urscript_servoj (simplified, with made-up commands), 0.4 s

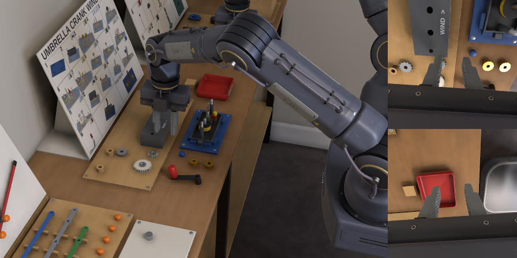R joints 19 32 5 89 -27 57 -91, 493 -353 110, 0 0 -100, -100 -3 0, 38. L joints -16 63 9 65 -31 63 -51, 576 6 67, 0 0 -100, -100 -3 0, 31. Torso joints 464. Base. Camera 147 1218 1010, 23 -77 -59, -96 -29 1
right: servoj([0.3290, 0.5642, 0.0959, 1.5589, -0.4761, 0.9864, -1.5925])
right: rq_move(168)
left: servoj([-0.2803, 1.1035, 0.1605, 1.1290, -0.5353, 1.1054, -0.8914])
left: rq_move(183)
set_torso([0.464])
set_base([0.000, 0.000, 0.0000])

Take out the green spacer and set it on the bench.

right: servoj([0.3294, 0.5670, 0.0953, 1.5588, -0.4768, 0.9839, -1.5919])
left: servoj([-0.4376, 1.0948, 0.2025, 1.1799, -0.5358, 1.1308, -0.7007])
left: rq_move(194)
set_torso([0.465])
set_base([0.000, 0.000, 0.0001])
